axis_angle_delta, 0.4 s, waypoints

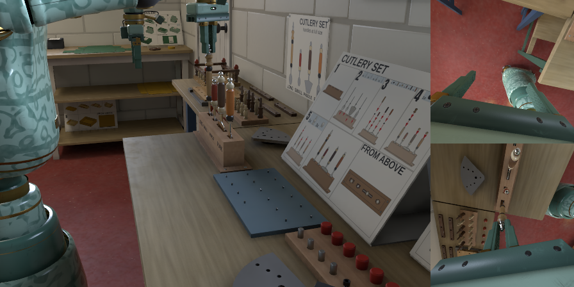R 568 46 257, 1 0 -100, -91 -41 -1, 13. L 387 317 190, 0 0 -100, 0 -100 0, 110. Base. Camera 295 -1134 402, 22 92 -33, 97 -24 -1

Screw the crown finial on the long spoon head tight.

right position: 0.0 0.0 -0.2; rotation: 0.00 0.01 -1.00 51.0; gripper: 0.0
left position: 0.0 0.0 0.0
base: 0.0 0.0 0.0
